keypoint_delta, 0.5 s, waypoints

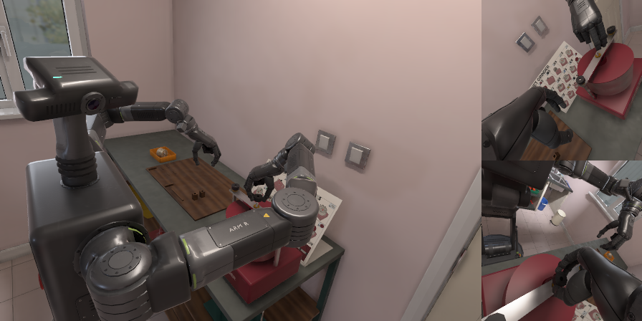R 100 492 763, -1 100 0, -97 -1 25, 23, tips 15 27 124, 24 64 126, 6 65 125, -10 42 56, -22 42 51. L -98 465 942, 0 100 0, -99 0 -15, 44, tips 15 -17 124, 24 -76 126, 6 -76 125, -10 -40 66, -21 -39 59. Base. Camera 812, 4 43 90, 100 -8 0

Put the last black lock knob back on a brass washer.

R500512519489500513516501486t503522493i497488496m500490496r500500500l500500500 L500500500t500500500i500500500m500500500r500500500l500500499 B500500500
